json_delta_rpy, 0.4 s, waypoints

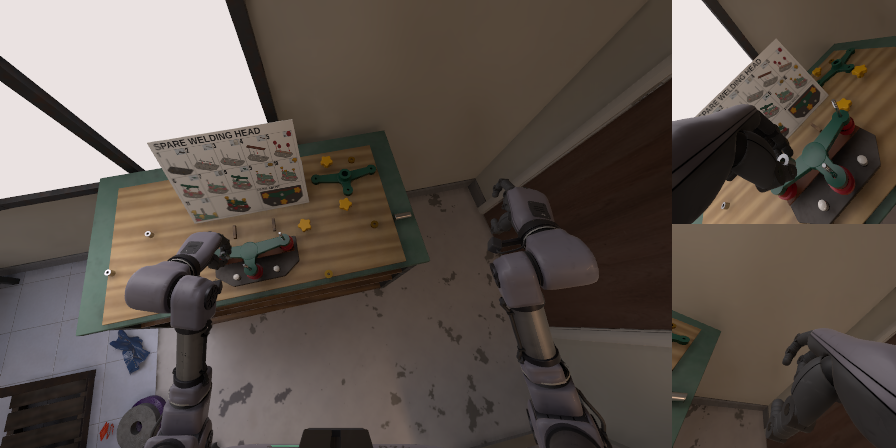R 468 -380 312, 34 -8 -94, 92 -18 34, 31, tips 15 15 109, 24 78 110, 5 43 74, -11 40 66, -27 38 59. L 377 293 213, 3 0 -100, -100 4 -3, 11, tips 15 -32 124, 21 -57 125, 5 -59 125, -12 -42 56, -28 -40 51. Base. Head 0 69. Camera 216 0 853, 36 0 -93, 0 -100 0

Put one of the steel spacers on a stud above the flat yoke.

{"right": {"position": {"x": 0.3, "y": 0.2, "z": -0.3}, "rotation": {"roll": 0.1, "pitch": 0.0, "yaw": 0.1}, "thumb": {"thumb_x": 0.1, "thumb_y": 0.2, "thumb_z": 0.0}, "index": {"index_x": -0.1, "index_y": 0.4, "index_z": 0.2}, "middle": {"middle_x": 0.0, "middle_y": 0.3, "middle_z": -0.6}, "ring": {"ring_x": -0.1, "ring_y": -0.2, "ring_z": -0.8}, "little": {"little_x": 0.0, "little_y": 0.0, "little_z": 0.1}}, "left": {"position": {"x": -13.4, "y": -38.0, "z": -25.5}, "rotation": {"roll": 0.0, "pitch": 0.4, "yaw": -0.3}, "grip": 0.00, "thumb": {"thumb_x": 1.0, "thumb_y": -13.7, "thumb_z": -4.0}, "index": {"index_x": -1.0, "index_y": 6.0, "index_z": -2.0}, "middle": {"middle_x": 0.0, "middle_y": 8.0, "middle_z": -3.3}, "ring": {"ring_x": 0.2, "ring_y": 0.8, "ring_z": 0.6}, "little": {"little_x": 0.2, "little_y": -0.1, "little_z": -0.1}}, "base": {"forward": 0.1, "left": 0.1, "turn_left": 0.0}}
